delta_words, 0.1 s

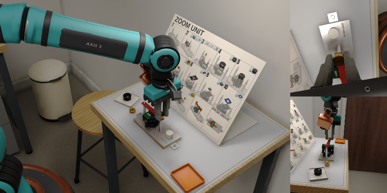R 48 724 826, 0 100 -1, -79 0 -61, 20. Camera 814, 0 62 79, 100 1 0

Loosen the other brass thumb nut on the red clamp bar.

R away 4 tipaway 1 ccw 37 close 20
